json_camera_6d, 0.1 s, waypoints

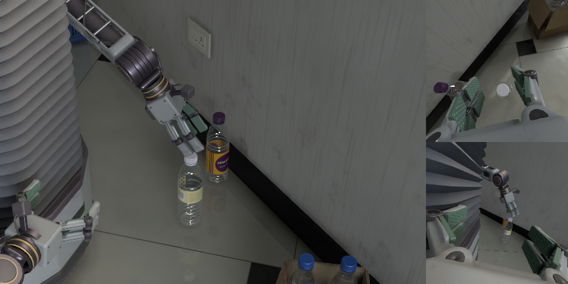R -276 111 1237, 31 -50 81, 94 32 -16, 112. L -46 -10 1540, 52 70 48, -9 61 -79, 66. Camera 1184, 3 -80 -60
{"right": {"position": [-0.276, 0.111, 1.237], "rotation": [0.172, -0.804, -0.569, 0.935, 0.315, -0.163], "gripper": 0.112}, "left": {"position": [-0.046, -0.010, 1.540], "rotation": [0.847, -0.367, -0.384, -0.094, 0.607, -0.789], "gripper": 0.066}}

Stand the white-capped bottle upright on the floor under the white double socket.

{"right": {"position": [-0.277, 0.111, 1.237], "rotation": [0.171, -0.805, -0.569, 0.935, 0.314, -0.163], "gripper": 0.112}, "left": {"position": [-0.048, -0.005, 1.537], "rotation": [0.848, -0.363, -0.387, -0.103, 0.602, -0.792], "gripper": 0.066}}
